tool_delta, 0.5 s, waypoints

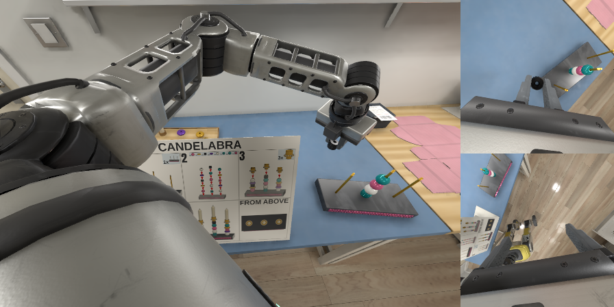R 437 -6 -76, 0 100 0, 72 0 -70, 110. L 301 328 345, 34 91 25, 58 0 -82, 24. Base. Head 44 48. Camera 517, 0 74 67, 100 0 0

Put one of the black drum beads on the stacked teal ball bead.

R499500501 L536617505500500500491 B500500500 E500500
